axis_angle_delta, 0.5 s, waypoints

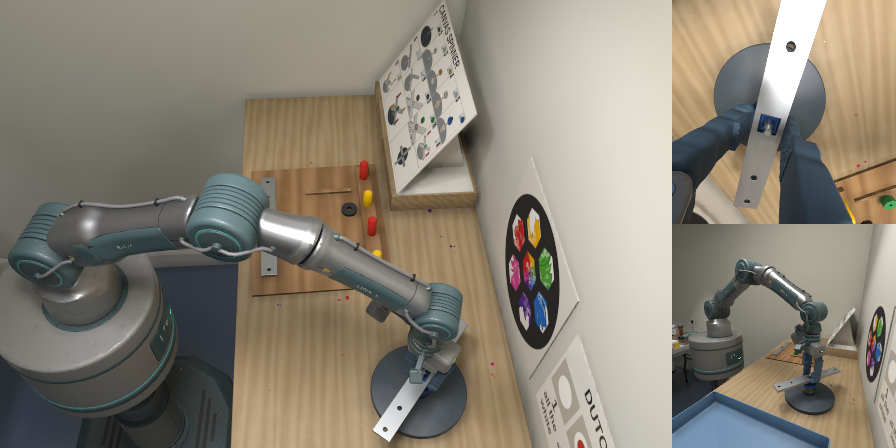R 708 -145 92, -5 4 -100, -81 59 6, 37. Base. Camera 547 -657 1260, 0 60 -80, 100 0 0

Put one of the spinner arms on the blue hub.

position: 0.1 -0.1 -0.9; rotation: -0.52 -0.85 -0.05 0.1; gripper: 2.8
base: 0.0 0.0 0.0
